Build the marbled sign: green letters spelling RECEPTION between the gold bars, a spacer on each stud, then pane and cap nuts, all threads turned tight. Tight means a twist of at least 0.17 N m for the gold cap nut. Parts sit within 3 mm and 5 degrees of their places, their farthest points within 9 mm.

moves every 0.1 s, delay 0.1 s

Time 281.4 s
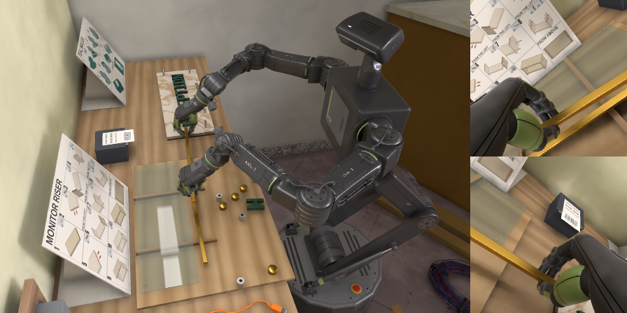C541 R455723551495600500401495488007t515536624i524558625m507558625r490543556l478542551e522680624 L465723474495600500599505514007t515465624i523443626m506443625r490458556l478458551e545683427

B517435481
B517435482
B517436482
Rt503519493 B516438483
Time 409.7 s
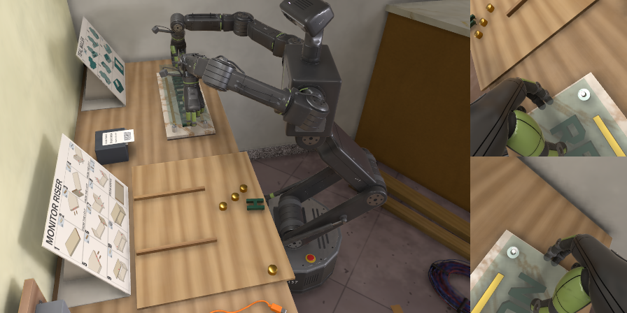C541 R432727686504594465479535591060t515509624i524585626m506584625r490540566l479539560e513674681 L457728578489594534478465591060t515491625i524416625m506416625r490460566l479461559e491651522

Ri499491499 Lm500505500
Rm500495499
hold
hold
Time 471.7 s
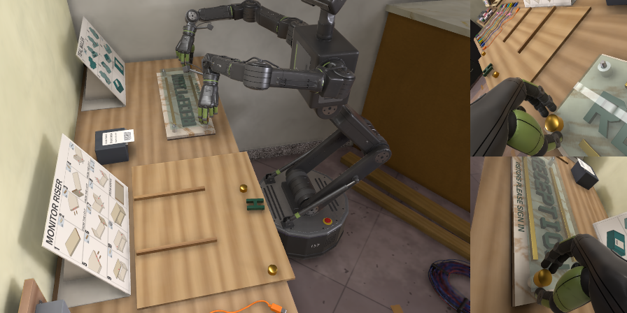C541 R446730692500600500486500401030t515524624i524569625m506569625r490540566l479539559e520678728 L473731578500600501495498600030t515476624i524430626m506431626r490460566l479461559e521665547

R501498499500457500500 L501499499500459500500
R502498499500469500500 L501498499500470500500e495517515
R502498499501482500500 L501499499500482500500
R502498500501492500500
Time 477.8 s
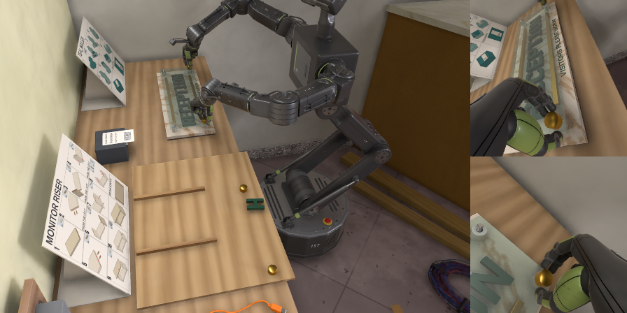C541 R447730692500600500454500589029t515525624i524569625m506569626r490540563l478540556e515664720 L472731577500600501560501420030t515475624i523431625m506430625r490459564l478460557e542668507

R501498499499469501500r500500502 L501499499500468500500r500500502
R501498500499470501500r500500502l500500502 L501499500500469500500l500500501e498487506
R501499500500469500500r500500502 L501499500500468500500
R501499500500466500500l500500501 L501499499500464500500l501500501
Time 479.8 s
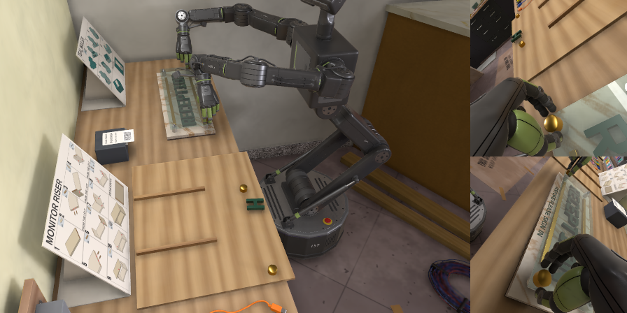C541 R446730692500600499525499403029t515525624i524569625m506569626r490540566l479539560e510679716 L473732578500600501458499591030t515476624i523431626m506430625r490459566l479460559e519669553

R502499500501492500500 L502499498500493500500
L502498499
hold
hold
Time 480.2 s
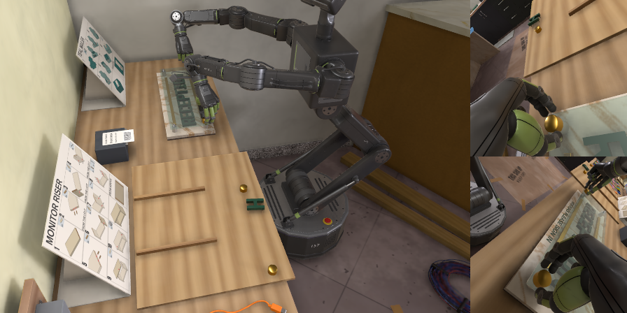C541 R446730692500600499536499407029t515525624i524569625m506569626r490540566l479539560e508679714 L473731577500600501448499586030t515476624i523431626m506430625r490459566l479460559e519670554

R502498499501501500500t500504501i500495500m500494500 L501499499500501501500t500496500i500505500m500505500
R502498499501503500500 L501499500500503501500
R502499500500509500500t500504500i500495500 L501499500500509500500t500496500i500505500m500505500e499503499
R502499500500516501500t500504499i499498500m500498499 L501499500500516500500t500498500i500501500m500500499e501496496
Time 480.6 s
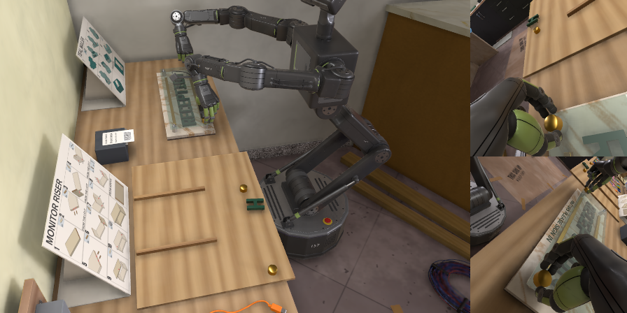C541 R446730692501600500532500405023t515527625i524566626m506565626r490540566l479539560e509679716 L472731578499600501452499588023t515473624i523435626m506434625r490459566l479460559e519670553

R502499500500528501500t501508498i499497499m500496498r500501498l500501498 L501499500500527500500t500494499i500502499m500501499r500500498l500500499e504481494
R502499500500539500500t502511497i499495498m500494497r500500497l501500497 L502499499500538500500t500490497i499504498m500503498r500500497l500500497
R502498500500545500500t502511497r500500497l501500497 L502499498500545500500i499505498m500505498e509480478
R502498499500547500500t502511497i499493498m499493498r500500497l501500497 L502499498500547500500t499490497i499506498m500506498r500500497l501500498
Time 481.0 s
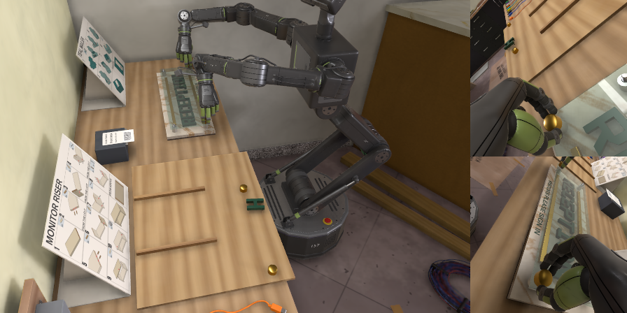C541 R447730692501600500486500401020t514530624i524565625m507564625r490540564l479539558e522679730 L472732578500600501497499600020t517471624i523436625m506435624r490460564l479460557e522662547

R502498499500546501500r500500497 L502498498500545500500i500505499m500504499r500500497l501499498
R502498499500544501500t504510498r500500497l500500498 L501498498500543500500t497490497l500500498
R501498499500541501500i499494499r500500497l500500498 L501498498501540500500t495490497r500500497l500500498
R501498499499539500500e513493507 L501498498501538501500l500500498
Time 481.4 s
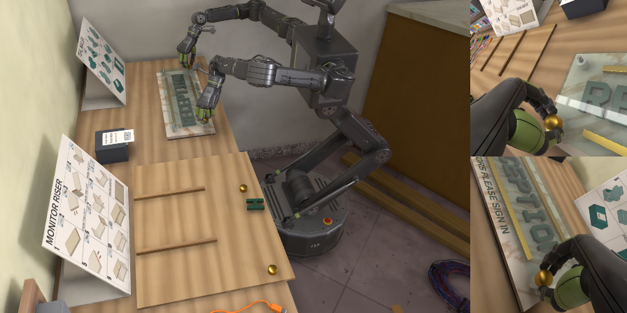C541 R447731692500600501427501432019t511530624i524564625m506564626r490540561l479539555e534678738 L472731578500600501560499580019t520471624i524437625m506437624r490460561l479460555e527658533

R501498499499538500500t507510497i499496499r500501497l500501498 L501498498500538501500t493490498m500502500r500499497l500499498
R501498499500538500500t508509498i499497499m500495498l500501498 L501498498500538500500
R501498500500539500500t508507498i499499499m500496498 L501498498500538500500t490491497r499499498l500499498
R500498500501542500500t507505499r500502499l500501499 L501499499501541500500e520503470
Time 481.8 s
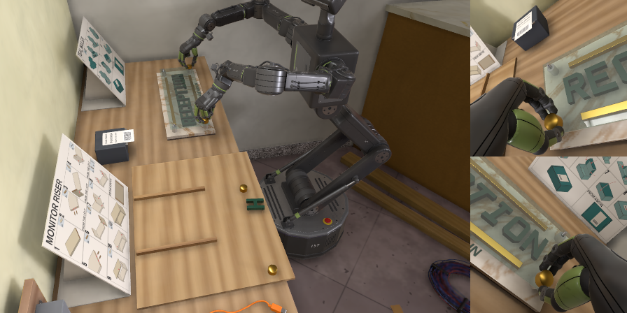C541 R447731692501600500402500481019t513530624i525563625m506565626r490541558l479540552e534676739 L473731578500600500594500535019t519470624i524436625m506438624r490459558l479459552e534658520

R499498501501546500500t505506499m500493498l500501500 L500499500501545500500
R500498500500544500500t503509498i499496499m500491497 L500498499501544501500i499507498r500499499
R500498499500539500500t503511497 L501498500501539501500e513506483
R501498499500535500500r499501499l500500499 L502498501501535500500t499491498i499508498r500498499
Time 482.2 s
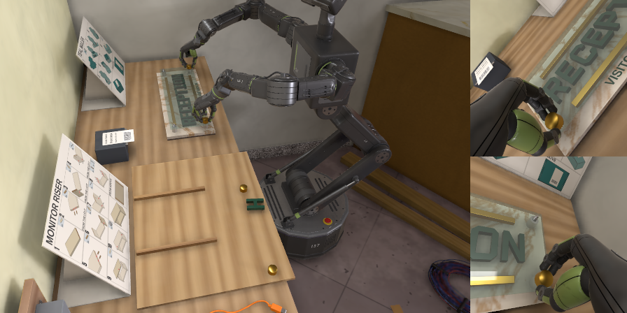C541 R447730692500600500410500544020t514529624i524563625m506565626r490542557l478541552e525675732 L472731577500600501596500473019t514470624i524435625m506438624r490458556l478459551e541660510

R501498500500533500500t506511497e477494479 L501498500501534500500
R502498501501533500500 L501498501501533501500
R501498500501532500500 L502498502501532501500t499491498i499511498m501501500e498533494
R501498499500534500500e478498474 L502498502500535501500e494545497
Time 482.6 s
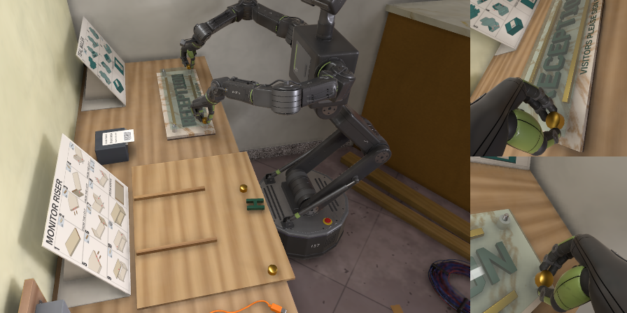C541 R447730692500600500442500582019t513529624i524563625m507564626r489543556l478541551e516673724 L472731577500600501572501431019t515470624i524435626m506438624r490457556l478459551e542669507

R501498500500539499500 L502498500500540500500i499508498
R502498500500536499500 L503498501500537500500t497492498i499506498m500499500
R502498500500526500500 L504498501500528500500t497495499i500506498m500497501r500500501
R503498500500515500500 L505499501500517500500t498497499i500506498r500501502l500500501
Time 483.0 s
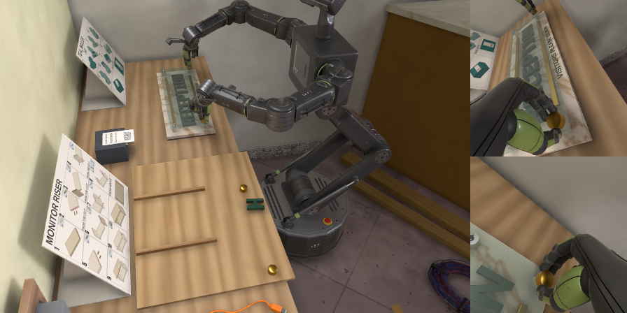C541 R446730692500600500490501599019t513529624i524562625m507565626r489543556l478541551e508673714 L471731577499600502529502404019t514470624i523434626m506438625r490457556l478459551e538680510

Rt508511498 Lt501497499r500501503l500501502
Lt501497499i500504499r500501503l501501503
Lt502495499i499505499m500501499
Rt506510497i498496499m499493497 Lt503492498i499506498m500503498
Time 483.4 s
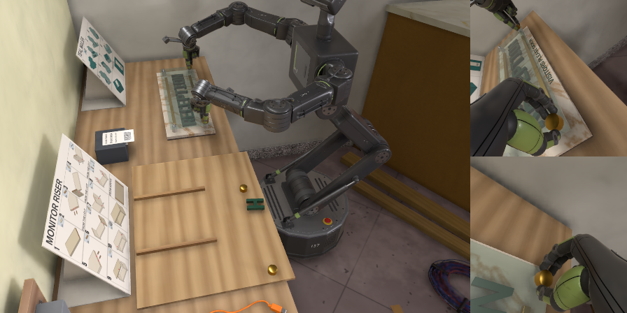C541 R447730692501600499498501600019t514529624i524563625m507564626r489543556l478541551e508674713 L472731577499600502519502402021t513472624i524436626m506436626r490458559l479460554e537681511

Rt506509498m499494498 Lt503490498i499507498r500500498l500499499
Rt505508498i499497499 Lt503489498i499508498m500503499l500499498
Rm500494497 L502498499t503489497m500504499r500499497
R501497500t506509498 Ll500499498
Ri499496499 Lm500503499
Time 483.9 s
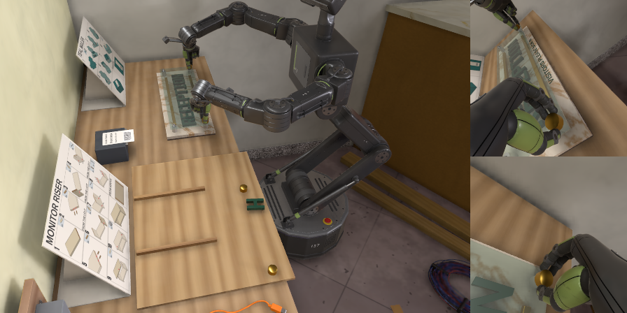C541 R447730692501600499498501600020t514529624i524564625m506564626r489543556l478541551e508674713 L472731577500600502519502402019t514471624i524436626m506437625r490457557l478459552e537681511

Rt506510497m499493497 Lt503491498i499507498
Rt506511497 Lt504492498
Rt505508498i499497499m500495498 Lt503494499i499505499m500502500
Rt502503500i500499500m500498500 Lt501498500i500502500m500501500
R502497500501498501500t500499500i500501500m501501500 L502499499499497500500t500501500i500499500m500499500
R502498499501492501500t500497500i500503500m500503500 L502499499499492500500t500503500i500497500m500497500
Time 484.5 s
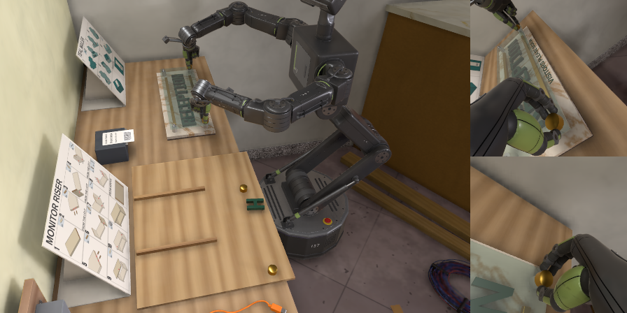C541 R446730692500600500497500600022t513528624i524564625m506565626r489543556l478541551e508674713 L472731577500600501521501402021t514472624i524435626m506436625r490457556l478458551e537681511

R502498499500484500500t501496500i500504500m500504500 L502499499500485500500t500504500i500496500m500495500
R501498499500473500500m500503500e512494516 L502499499500474500500
R501499499500463500500m500502500r500499502l500500501 L502500498500465500500i500497500r500502502l500501501
R502499500500460500500i500501500r500498503l500499503 L501499499500463500500t501500500i500499499r500501504l501502505
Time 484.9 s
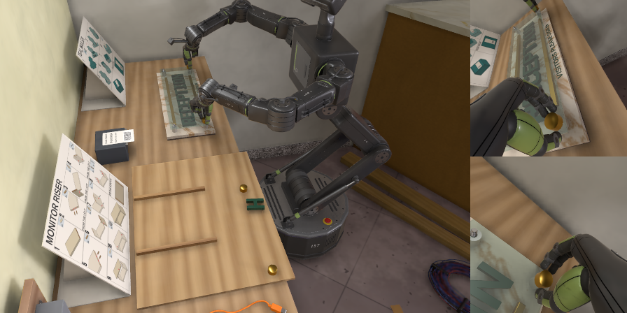C541 R446730692500600500459500591029t514524624i524568625m506569626r490543556l478541551e514672721 L472731576499600501554501416029t513476624i524431626m506431625r490458557l478458551e541676506

R502499500499461500500r501497504 L501499500500463500500r500501503l500501503
R501499500499462500500r500499506l501498505 L501499500500464500500t501500500r500501507l501501505
R501499500500462500500t501500500r500500504l501500504 L501499500501464500500r500501505l500501504e497493504
R501499500500462500500i499501500r500500502 L501499500500463500500r500501504
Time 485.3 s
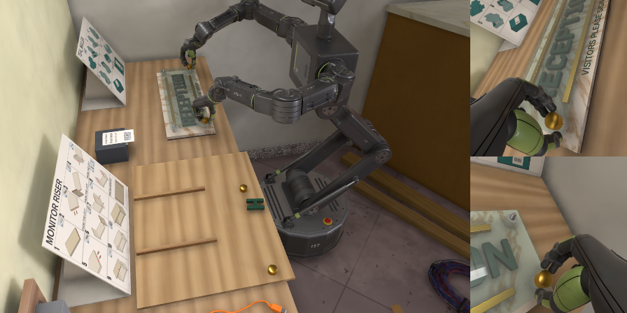C541 R447730692501600500415501553030t515524624i524568625m506569626r490541563l478539556e524674731 L472731577500600501590501456029t514475624i524431625m506431625r490460564l479460557e542670506

R501498500500460501500r500500502l500500502 L500499500500462500500r500500502l500500502
R502499500499457501500r500500502 L500499500500459500500
R502499500499456500500r500500502 L501499500500458500500l501500501e481494523
R501499500500459500500r500500502l501500501e511499506 L501498499500461500500
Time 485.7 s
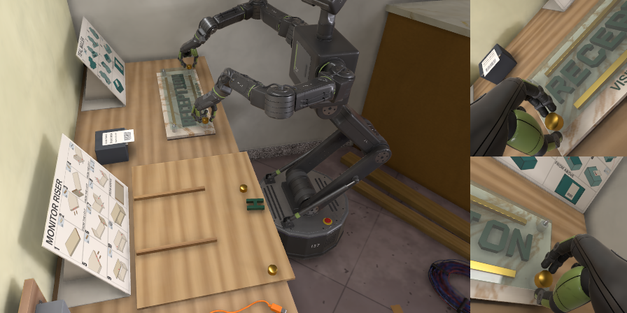C541 R447730692501600500400501492030t515524624i523569625m506569626r490541565l478539558e534677738 L473731577500600501599500514030t514475624i524431625m506431625r490460566l479461559e536668514

R501498500500462501500 L500498499500464500500
R501497499500462501500 L500499499500465500500
R501499500500463500500 L501500500500465499500
R501499500500465500500 L501499500500467500500e484500529
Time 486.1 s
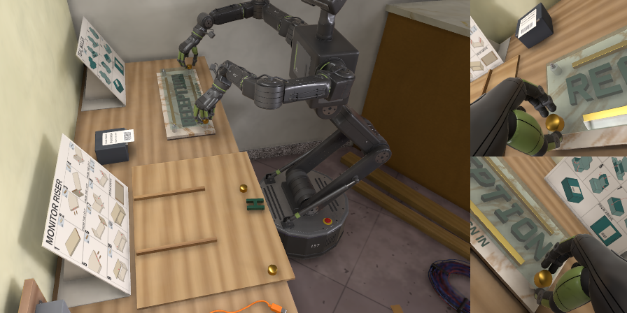C541 R447730692500600500420500440030t515524624i523569625m506569626r490541566l479540559e534677738 L472731577500600502578499563030t514475624i524431625m506431625r490460566l479461559e528668525

R501498499500472500500 L501499500499475500500
R501498498499480501500 L502499499499483500500
R502498498500490501500 L502499499500491500500
R502498499500497500500
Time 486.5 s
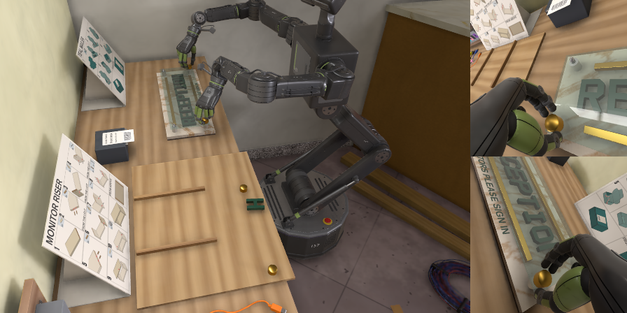C541 R447730692500600500442499418030t515524624i523569625m506569626r490541566l479540559e530678736 L472731577499600501557500582030t514475624i524431625m506431625r490460566l479461559e525668532

hold
hold
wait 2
L501499500
R501500500
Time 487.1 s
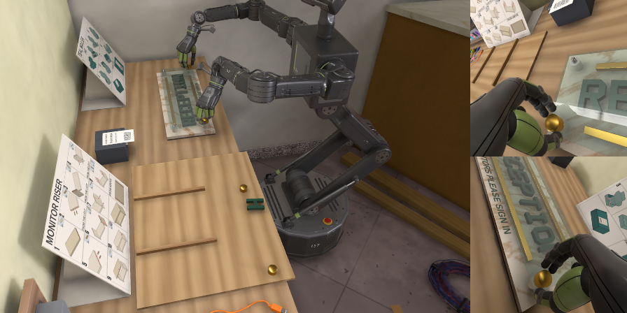C541 R447730692500600499442500418030t515524624i523569625m506569626r490541566l479540559e530678736 L473731578500600501557500582030t514475624i524431625m506431625r490460566l479461559e525669532

L501499500
R502499499
hold
Rt500502500m500498499 Lt501499500i500501500m500501500
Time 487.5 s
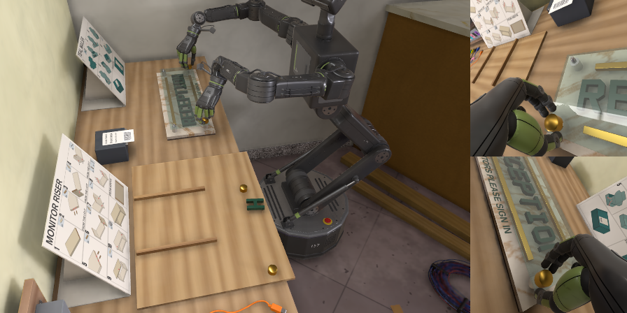C541 R447730692500600499443500418030t515524624i523569625m506569626r490541566l479540559e530678736 L472731578500600501557500582030t515475624i524431625m506431625r490460566l479461559e525669532

Rt500505500i500496500m500494499 Lt501495500i500504500m500505500
R501498499501501500500t500505500 Li500504500m500505500
Rt500505500i500496500m500495500 Lt500495500i500505500m500505500
R501499499t499500500i500496500m500501500 L501498500500501500500t500501500i500505500m500504500
Ri500496500 Li500505500m500501500
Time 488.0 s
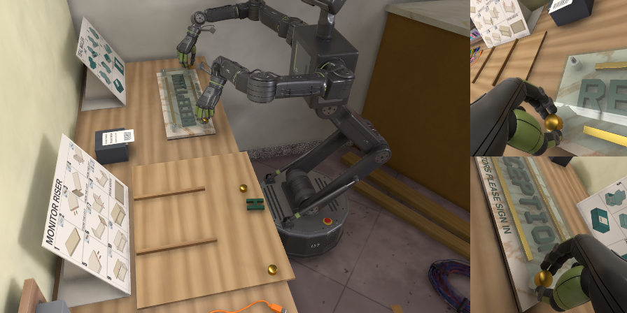C541 R447730692500600500442500419022t515528625i523566625m506565626r490541566l479540559e530678736 L473731578500600501557500582022t515473625i524436625m506436626r490460566l479461559e525668532

R501499500500501500500t500507498i500498499m500496498r500500499 Lt501489497i499503499m500505498r500500499l500500499
R502499500500502500500t502517495i499495498m500491497r500500497l500500498 L501499500501502500500t502479494i498507497m500509496r500500497l500500497
R502499500500503500500 L501499500500503500500t502473491i498511496m499512494
R501498499500506500500t502517495i499493498m499492497r500500497l501500497 L501498499500506501500r500500497l501500497
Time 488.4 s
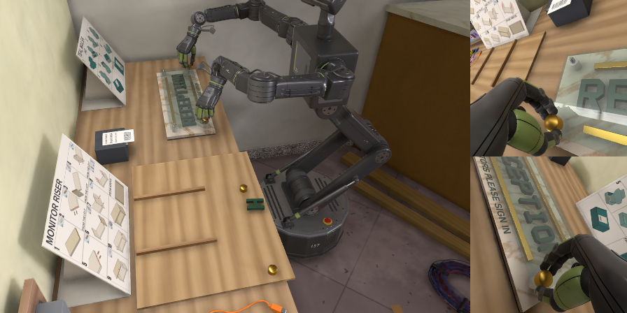C541 R447731692500600500440500420019t515530624i523564625m507564625r490541564l479540558e531678736 L472731578500600501559499580019t516471624i523437625m506437625r490460564l479461557e525669532

R501498499500509500500t502517495i499492498m499491497r500500497 L501498499500509501500i498512496m499513494r500500497
R501498499500511501500t503519494m499490496r500500497l501501498 L501498499500511500500l500500498
R501498499500512501500t504521493i499491497m500489496r500500497l500500498 L501498499500513500500r500500497l500500498
R501498499500513500500t505524492i498490497m500488495r500500497l500500498 L501499499500513500500
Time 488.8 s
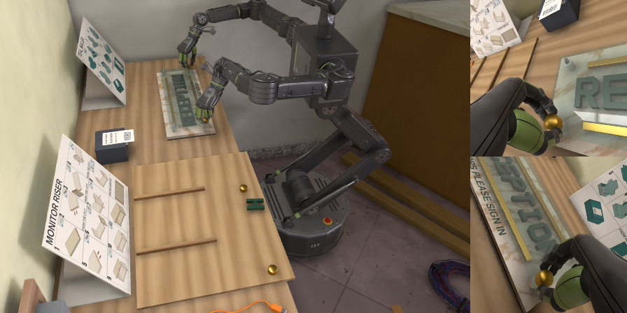C541 R447731692500600500430500429018t513530624i524564625m506564625r490540561l479540555e533678738 L473731578500600501570499571018t517470624i523437625m505438625r491460561l479460555e527668528

R500498499500513500500t506524492m500487495l500500498 L501499499500513500500t499476491m501511495r499500497l500499498
R500498499500513500500t508524492r500501497l500501498 L500499499500513500500
R501499500500513501500t508525491l500501498 L500499500500513501500t497476491r500499498l500499498e506496491
R500499500500513501500 L500499500500513501500
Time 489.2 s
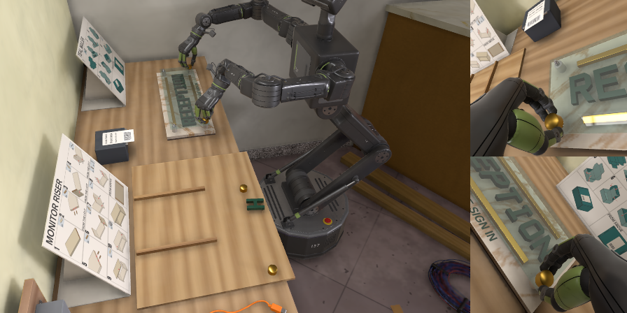C541 R447731692501600500417500444018t512530624i523562625m507564625r490541558l479541552e535678739 L473732577500600501582500557017t520470624i523437625m506440625r490460558l478460552e529668523

R500498500500513500500t510525491m498486494r500501499l500501499 L500499501501513500500t494475491m500509496r500499499l500499499
R500498500500513500500 L500499501501513500500
R500499500500513500500e501496500 L501499501500513500500t492475491r499499499
R500499501500513500500t512525491r499501499 L501499501500513500500
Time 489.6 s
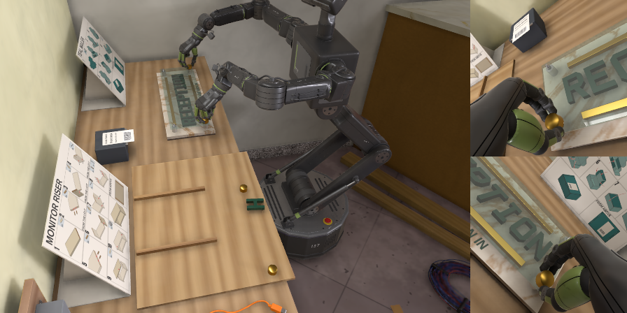C541 R447731691500600500408500460018t510530624i523562625m506564625r490542556l478542551e535677739 L473731577500600501592500540017t520470624i523436625m506440625r490459557l478459551e532668519

R500499501500513500500 L501499501501513500500
R500499501500511500500t513526490 L501499501501511500500t490476491r500498499
R501499501500508500500 L501499501500508500500
L501499501500505500500
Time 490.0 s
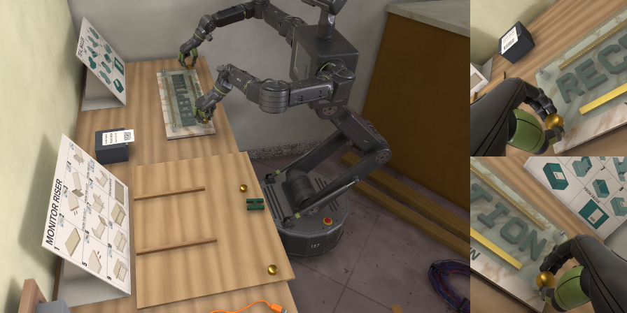C541 R447731691500600499403499475017t510530624i523561624m506564625r490542556l478542551e535677739 L472731577500600501597500525017t521470624i523436625m506440625r490457556l478458551e534668516

R500499502501502499500t514525490r500501500 Lt488476490m500508496
hold
hold
R501498501t514524491 Lt490477492i499513496m500507497
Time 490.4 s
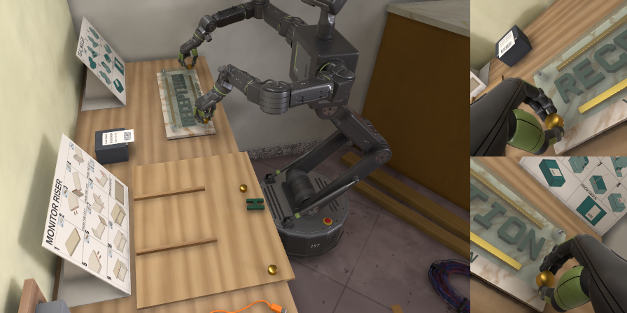C541 R447731692500600500403500477017t512530624i524561624m506564625r490543556l478542551e535677739 L472731577499600501597500523017t520470624i523436625m505440625r490457556l478458551e534668516

Rt507512497i499497499m500493498 Lt494489497i500506499m501504499
R501498501500500500500t498500500i499500500m501500500 L501499501500499500500t500501500i500499500m501500500
R501498502500493500500t496498500i500502500m500502500 L501498501500493500500t500502500i500498500m500498500
R501498502500485500500t498496500i500504500m500504500 L501498501501486500500t499504500i499496500m500495500
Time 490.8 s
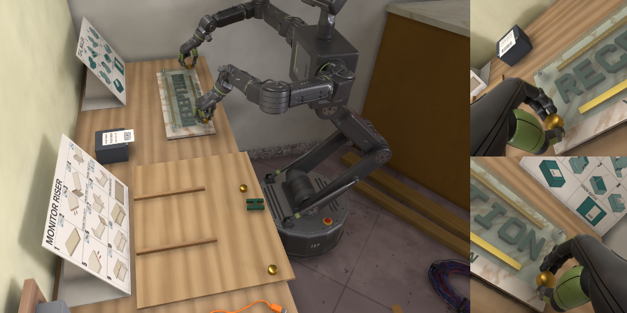C541 R447731691500600500404500473021t512528624i523562625m506566625r490543556l478542551e535677739 L472731577499600501596500528021t521472624i523434626m505439625r490457556l478458551e534668517

R501498502500475500500i500504500 L501499501500475500500t499504500i499496500e487497520
R501498501501467500500m500502500 L501499501500467500500i500498500
R501498500500469500500i500501500 L501498500500469500500t500501500
R501498499500477500500 L501499499500477499500
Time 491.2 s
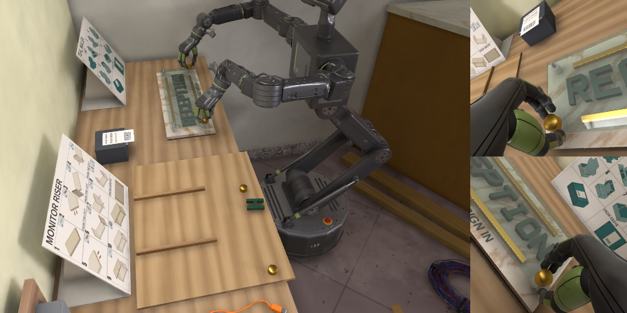C541 R447731692500600500423500436028t512525624i524567625m506569625r490543556l478542551e534677738 L472731578499600501577500564028t520476624i523431626m505434625r490457556l478458551e528668526

R501498498500487500500 L502499498500486500500m500500499
R502498499500495500500 L502499499
R502498499t501499500r500498502l500499502
Rt502499500i500501500r500499503l501498503
